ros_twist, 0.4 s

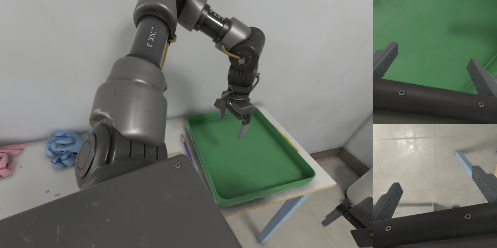R 457 20 129, 0 0 -100, 0 100 0, 110. L 444 452 137, 0 0 -100, 0 100 0, 110. Base. Head 65 42. Camera 87 76 585, 31 67 -67, 91 -42 0

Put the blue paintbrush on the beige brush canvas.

right_twist: {linear: {x: -0.001, y: 0.001, z: -0.001}, angular: {x: 0.00, y: 0.00, z: 0.00}}
right_gripper: {position: 0.110}
left_twist: {linear: {x: 0.000, y: 0.000, z: 0.000}, angular: {x: 0.00, y: 0.00, z: 0.00}}
left_gripper: {position: 0.110}
cmd_vel: {linear: {x: 0.000, y: 0.000}, angular: {z: 0.493}}
head: {pan: 0.00, tilt: 0.00}
